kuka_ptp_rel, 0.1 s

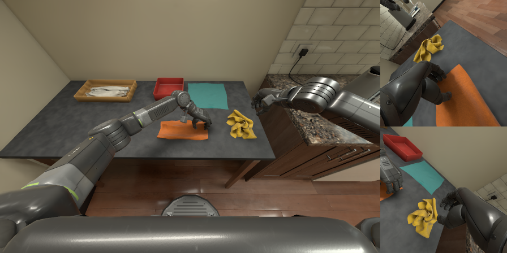R joints 67 74 -65 124 54 -63 48, 456 -288 203, 14 2 -99, 98 13 14, 22, tips 15 29 124, 21 65 125, 4 65 125, -13 65 122, -28 67 109. L joints 61 11 -70 66 84 -62 -47, 490 -61 26, 0 1 -100, 0 100 1, 39, tips 15 -20 125, 21 -74 125, 4 -74 125, -13 -74 121, -28 -76 109. Torso joints 369. Base. Head 0 53. Camera 68 -2 593, 60 0 -80, 0 -100 0

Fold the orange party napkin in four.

R: GRIP(21.7)
L: PTP_REL {A1 -0.20, A2 -0.07, A3 -0.02, A4 -0.23, A5 -0.06, A6 0.17, A7 -0.24}
L: GRIP(38.5)
